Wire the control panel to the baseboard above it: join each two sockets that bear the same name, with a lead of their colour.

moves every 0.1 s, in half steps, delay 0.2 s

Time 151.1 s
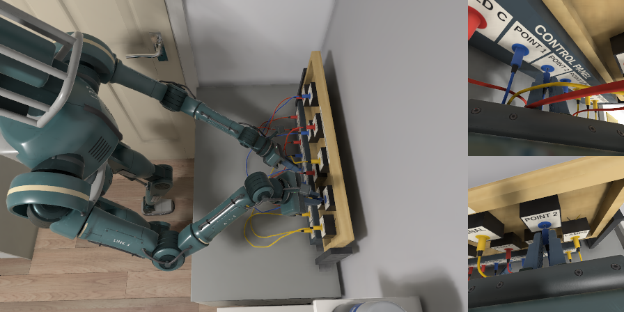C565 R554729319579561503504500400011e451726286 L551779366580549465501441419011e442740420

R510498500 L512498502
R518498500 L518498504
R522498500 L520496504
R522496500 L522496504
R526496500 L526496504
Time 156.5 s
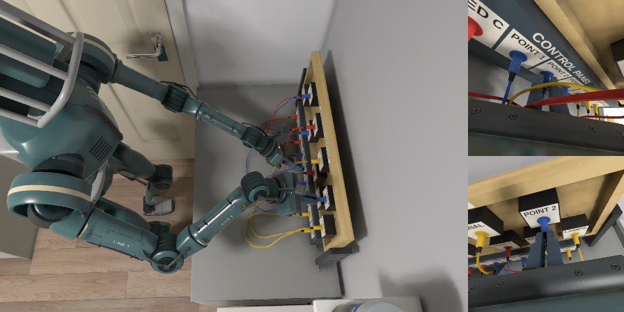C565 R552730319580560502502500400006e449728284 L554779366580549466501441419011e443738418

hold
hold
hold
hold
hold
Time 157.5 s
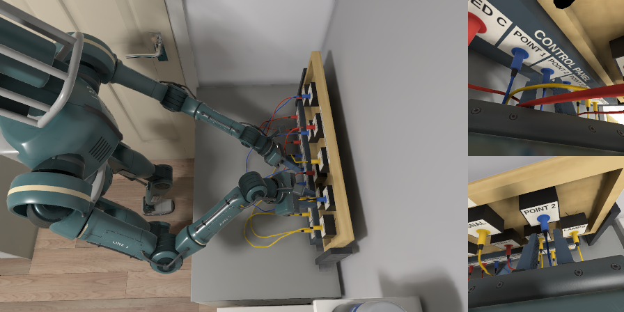C565 R550729319580560502502500400025e448729284 L551778367580549466501441419025e441741420

R398500498e455534465 L402486502504500500500e427550535
R396514496e449536467 L400482500508500500500e430544527
R398526496e443536467 L402472496516500500500e440532521
R400534496e441534467 L404464494520500500500e450524515
R404536498e439530469 L404462494522500500500e458518509
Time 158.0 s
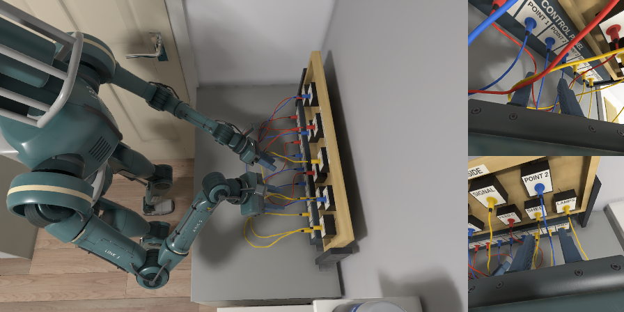C565 R525728319580560502502500400040e437738274 L528774368580550468502444417040e423755430

R422532499 L414468490522500500500e466514501
R446522499 L428472485518500500500e476510494
R470514499 L450482485512500500500e486508492
L480494492506502500500e496504494
Le500500498
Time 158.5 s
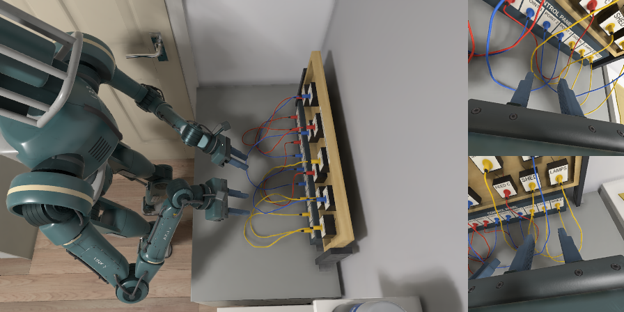C565 R503736318580559502502500400040e422745267 L503765366580555478502460408040e412759432

hold
hold
hold
L500500500
hold
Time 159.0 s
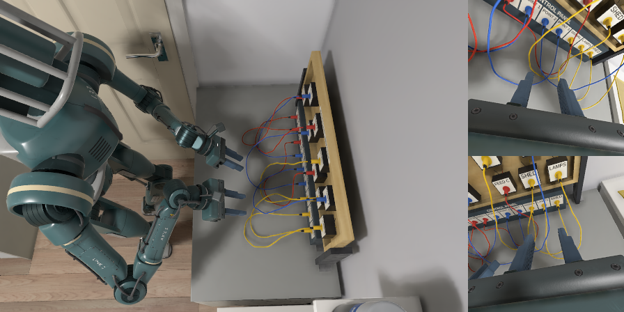C565 R502736318580560502502500400040e421745266 L501764365580556479501463407040e412760431

R500500498
hold
hold
hold
hold
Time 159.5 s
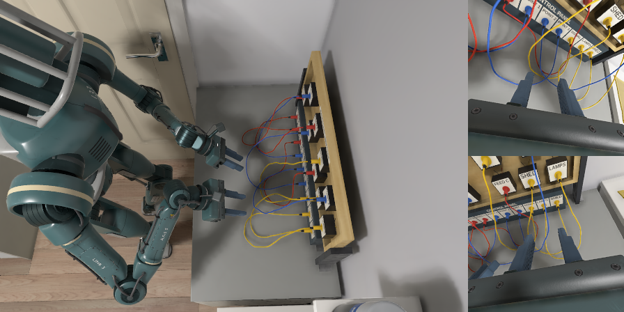C565 R502737318580560502502500400040e421745266 L501764365580556479501463407040e412760431

hold
hold
hold
hold
hold
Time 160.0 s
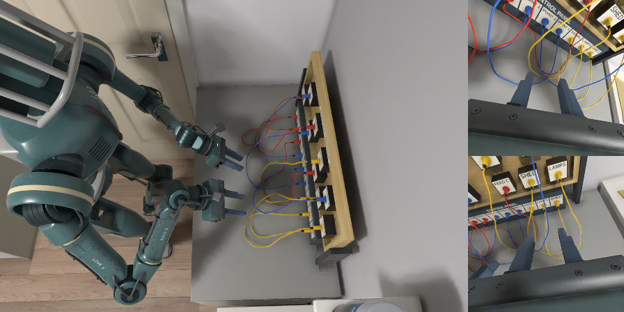C565 R502737318580560502502500400040e421745266 L501764365580556479501463407040e412760432

hold
hold
hold
hold
hold
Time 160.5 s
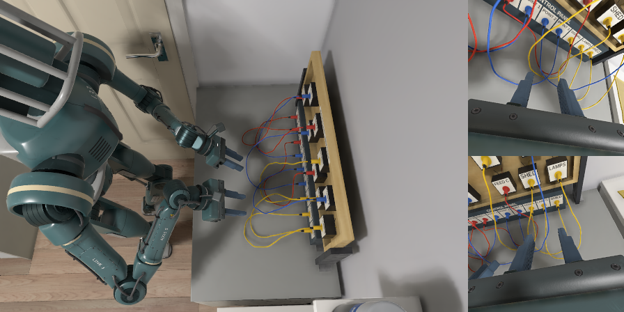C565 R502737318580560502502500400040e421745266 L501764365580556479501463407040e412760432

done
